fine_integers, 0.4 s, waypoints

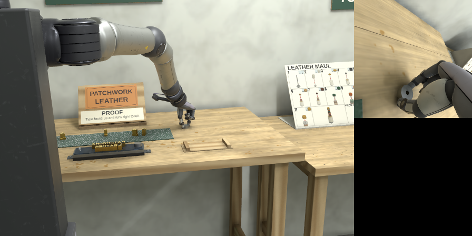R 580 -483 10, 0 0 -100, 65 -76 0, 11, tips 12 22 104, 13 55 105, 6 36 56, -9 34 50. Base. Camera -767 -273 435, 95 -12 -28, -14 -99 -3
57961,-48263,996,-29490,-10792,23,1068,1243,2227,10414,1253,5486,10517,585,3624,5578,-865,3379,4985,0,0,0

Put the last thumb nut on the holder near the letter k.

57950,-48223,3827,-29490,-10793,24,0,1364,3677,10022,1436,4194,10156,588,3730,5351,-868,3559,4672,-5,12,1
